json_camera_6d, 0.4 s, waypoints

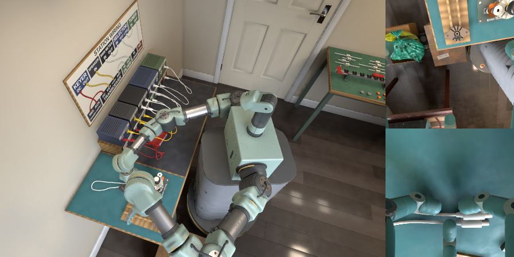R -322 281 1216, -6 55 83, 87 44 -23, 24, tips 0 -20 132, 18 10 133, -17 10 133. L -163 301 850, -5 56 83, -5 -83 55, 142, tips 0 82 147, 71 -41 147, -71 -41 147. Base. Camera 1190, 5 -56 -83
{"right": {"position": [-0.322, 0.281, 1.216], "rotation": [0.497, -0.707, 0.503, 0.866, 0.443, -0.234], "gripper": 0.024, "thumb": [0.000, -0.020, 0.132], "index": [0.018, 0.010, 0.133], "middle": [-0.017, 0.010, 0.133]}, "left": {"position": [-0.163, 0.301, 0.850], "rotation": [-0.997, 0.015, -0.071, -0.052, -0.831, 0.554], "gripper": 0.142, "thumb": [0.000, 0.082, 0.147], "index": [0.071, -0.041, 0.147], "middle": [-0.071, -0.041, 0.147]}, "base": [0.000, 0.000, 0.000]}

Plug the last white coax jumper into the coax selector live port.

{"right": {"position": [-0.320, 0.275, 1.231], "rotation": [0.498, -0.706, 0.503, 0.865, 0.444, -0.233], "gripper": 0.024, "thumb": [0.000, -0.021, 0.133], "index": [0.018, 0.010, 0.133], "middle": [-0.017, 0.010, 0.132]}, "left": {"position": [-0.163, 0.301, 0.850], "rotation": [-0.997, 0.015, -0.071, -0.052, -0.831, 0.555], "gripper": 0.142, "thumb": [0.000, 0.082, 0.147], "index": [0.071, -0.041, 0.147], "middle": [-0.071, -0.041, 0.147]}, "base": [0.000, 0.000, 0.000]}
